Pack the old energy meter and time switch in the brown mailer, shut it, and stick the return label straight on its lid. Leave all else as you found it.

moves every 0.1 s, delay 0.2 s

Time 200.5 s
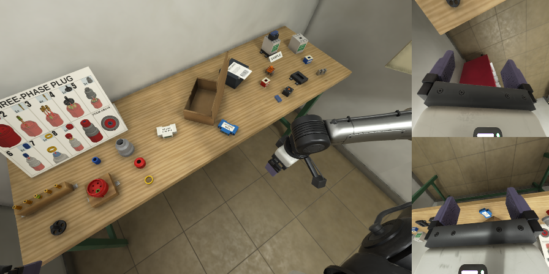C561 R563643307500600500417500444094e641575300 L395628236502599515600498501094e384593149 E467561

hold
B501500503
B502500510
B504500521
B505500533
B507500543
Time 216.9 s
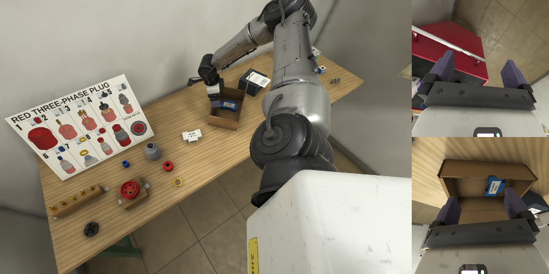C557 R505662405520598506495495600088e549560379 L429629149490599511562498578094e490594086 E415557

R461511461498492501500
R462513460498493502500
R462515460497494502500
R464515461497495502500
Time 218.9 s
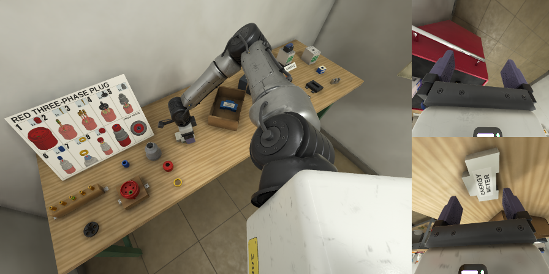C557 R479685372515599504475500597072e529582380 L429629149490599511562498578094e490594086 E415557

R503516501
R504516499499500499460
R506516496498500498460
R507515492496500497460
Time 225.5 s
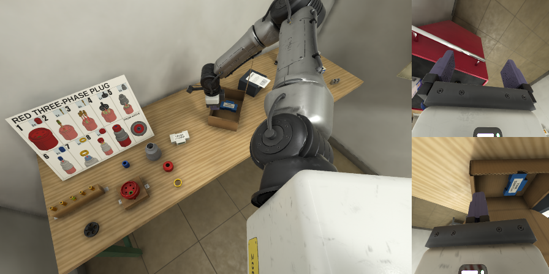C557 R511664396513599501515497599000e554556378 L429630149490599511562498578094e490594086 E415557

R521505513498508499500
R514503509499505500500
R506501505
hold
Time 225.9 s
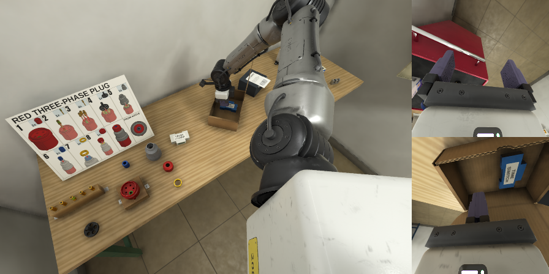C557 R521667403514599496527500596000e555555377 L429630149490599511562498578094e490594086 E415557

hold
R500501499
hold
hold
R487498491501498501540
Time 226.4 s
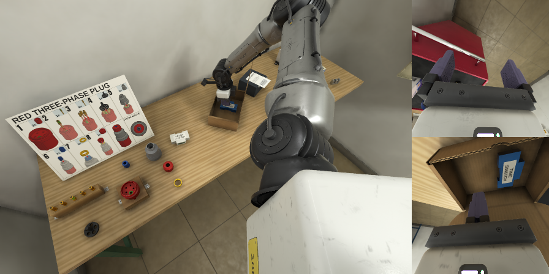C557 R521667403514599496527500596000e555555377 L429630149490599511562498578094e490594086 E415557

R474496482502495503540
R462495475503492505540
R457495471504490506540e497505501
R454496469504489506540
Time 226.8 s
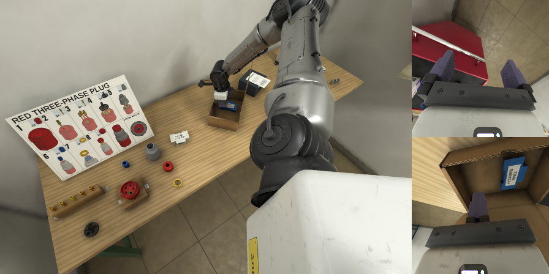C557 R512665397510600500521498598001e554555378 L429630149490599511562498578094e490594086 E415557

R453498470503488505540
R453500471502488503540
R453504472502487501540
R453507473501487499540
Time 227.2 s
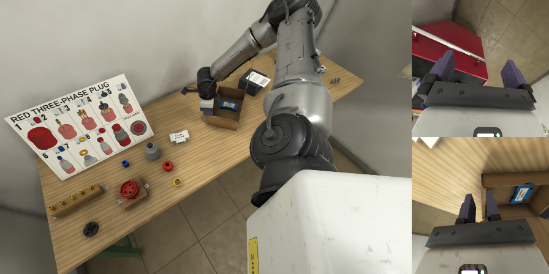C557 R492663384503600506504494600037e549559379 L429629149490599511562498578094e490594086 E415557

R453510475499487498540
R453514477498487496533
R455517479498487495500
R461517483498489495500
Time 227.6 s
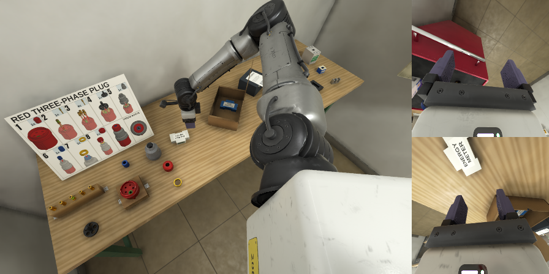C557 R475666375504600506488494599069e536573381 L429629149490599511562498578094e490594086 E415557

R470515488497491496500
R479512492498493497500
R486508495499496498500
R493504497
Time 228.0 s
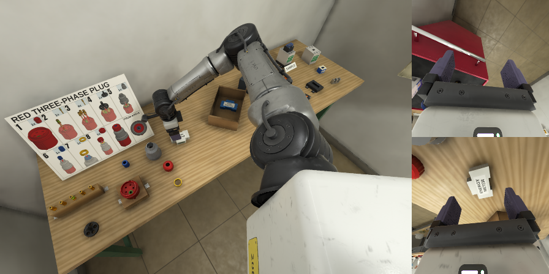C557 R460673368510599503473499596088e523584380 L429629149490599511562498578094e490594086 E415557

hold
hold
hold
hold
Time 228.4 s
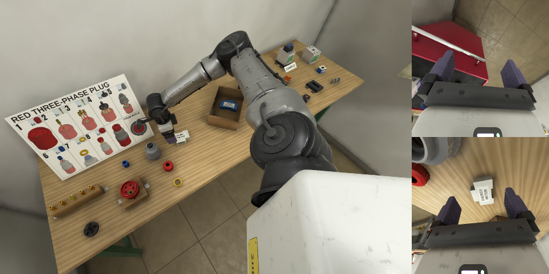C557 R458674367511599503470500595088e521586379 L429629149490599511562498578094e490594086 E415557

R508511503500499500500
R515520505500499500484
R517524506
R513521504500500501500
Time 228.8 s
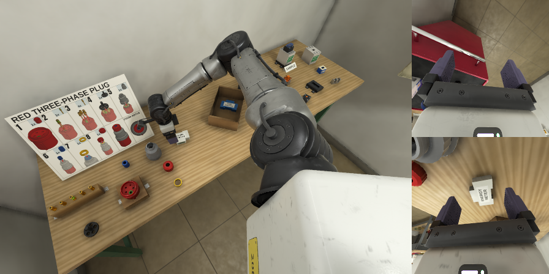C557 R462680369511599504470500595088e522586379 L429629149490599511562498578094e490594086 E415557

R508518503
R505516502
R503516501
R502515500e493505498
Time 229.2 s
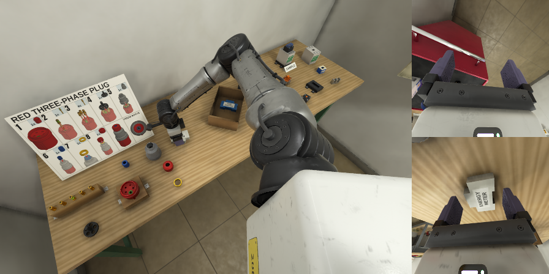C557 R465687370510599504469500595072e522588379 L429629149490599511562498578094e490594086 E415557

R501509500
hold
R500500501500500500460
R500500500500500500460
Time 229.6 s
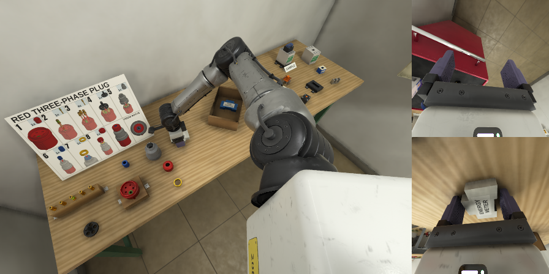C557 R465691370510599503469500595072e520590378 L429629149490599511562498578094e490594086 E415557

R500500500500500500460
R500500500500500500460
R500500500500500500460
R500500500500500500490
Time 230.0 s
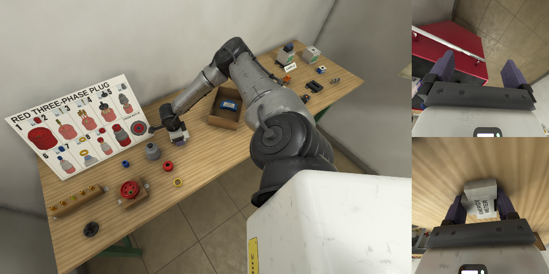C557 R465691370510599503469500595058e520590378 L429629149490599511562498578094e490594086 E415557

R500498500500500500490
R501487500500500500490
R503474502
R511465508500501501500
R520461514501503502500
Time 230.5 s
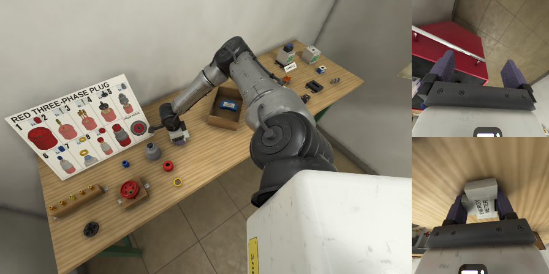C557 R466687370510599503469500595057e523587379 L429629149490599511562498578094e490594086 E415557

R527461519502505503500
R530463521502506503500
R532467524501507503500
R534472527501509503500
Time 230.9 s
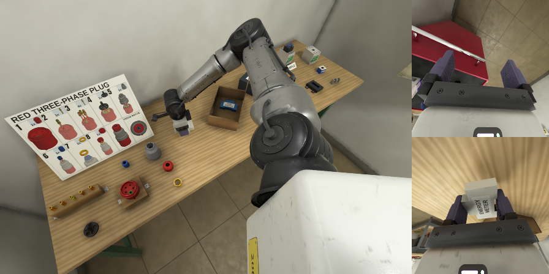C557 R476670377507600505475496597057e536572381 L429629149490599511562498578094e490594086 E415557

R537480530501511502500
R539488532500513502500
R540498532499515501500
R542505530498517499500e514491496
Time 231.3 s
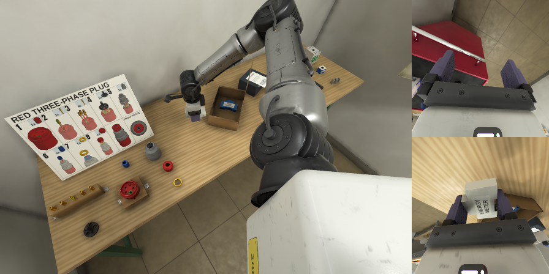C557 R489661387504600506488495599057e549559379 L429629149490599511562498578094e490594086 E415557

R544510525498517497500
R544511520497516497500
R540510516497514496500
R532507511498511497500
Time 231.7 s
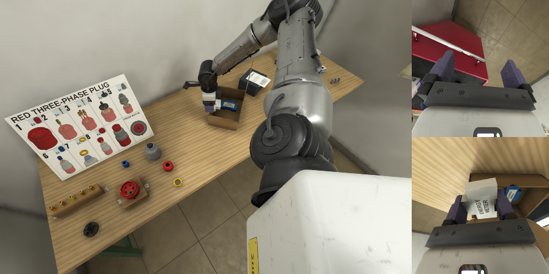C557 R509664400507600501515498599057e554555378 L429629149490599511562498578094e490594086 E415557

R523504507499507498500
R516502504499504499500
R508500502499502499500
R502500501500501499500
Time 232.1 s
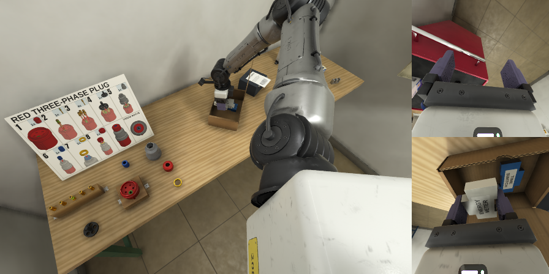C557 R520666403510599497526500597057e555554377 L429629149490599511562498578094e490594086 E415557

R500500500
hold
hold
hold
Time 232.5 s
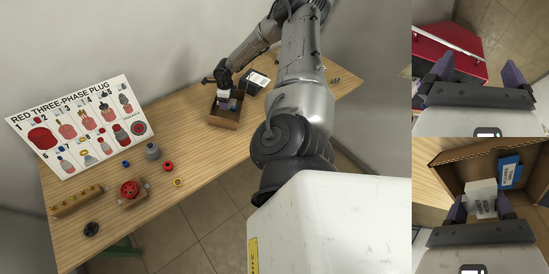C557 R521666403511599497527500596057e555554377 L429629149490599511562498578094e490594086 E415557

R499511499
R500523498
R500530498500501500500
R500530499
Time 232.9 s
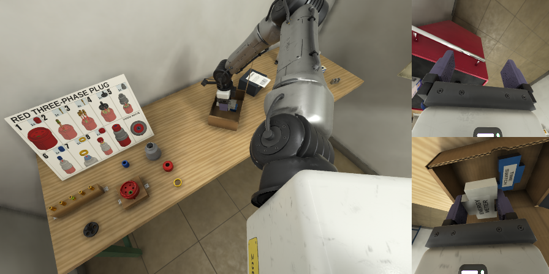C557 R521672403511599497527500596057e553557378 L429629149490599511562498578094e490594086 E415557

R500529500
R500526500
R500521500
R500515500
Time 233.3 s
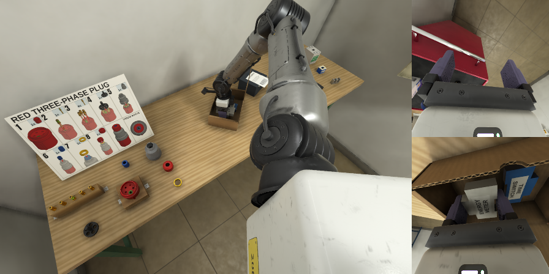C557 R521683403511599497528500596057e546565380 L429629149490599511562498578094e490594086 E415557

R500512501
R500511501500500500511
R500507500
hold
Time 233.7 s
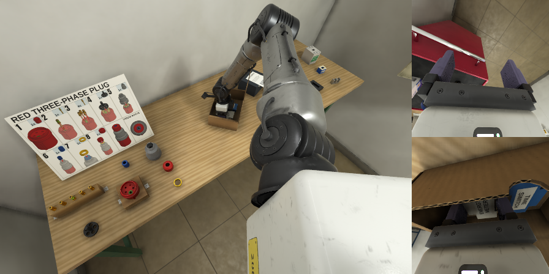C557 R520689403511599497528500596057e543570381 L429629149490599511562498578094e490594086 E415557

hold
hold
hold
hold
hold
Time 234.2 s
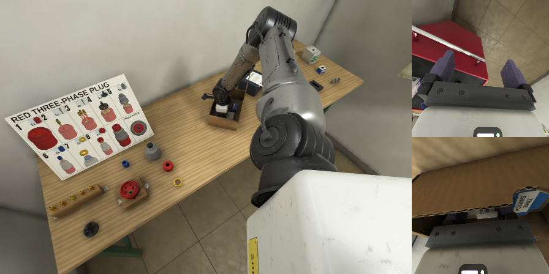C557 R520690403511599497528500596059e543570381 L429629149490599511562498578094e490594086 E415557

hold
hold
R500486500
R500471500
R501461501e525473495
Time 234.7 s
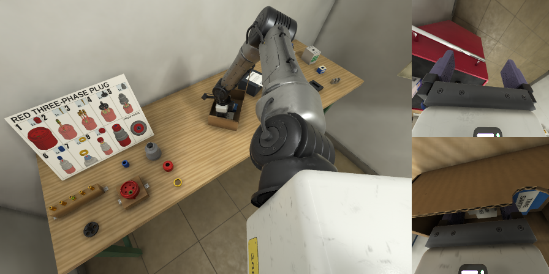C557 R520689403511599497528500596068e544569381 L429629149490599511562498578094e490594086 E415557

R500459501500498500470
R499463502500492498500
R499470504501484496500
R497479506502478495500
